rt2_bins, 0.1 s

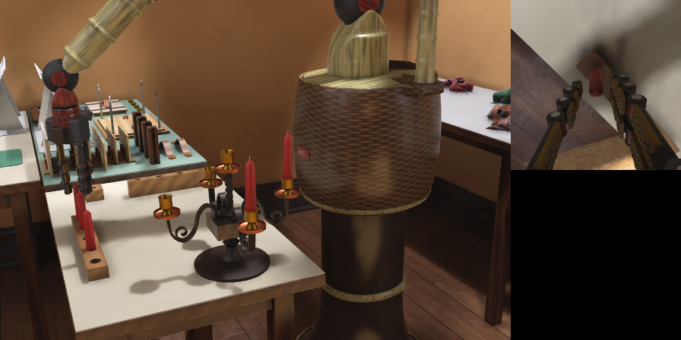R 766 -161 878, -1 0 -100, -74 67 0, 37. Base. Camera 958 1289 1378, -41 -86 -32, -90 44 -3

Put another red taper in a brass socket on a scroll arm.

0 128 128 119 129 128 128 254 128 128 128
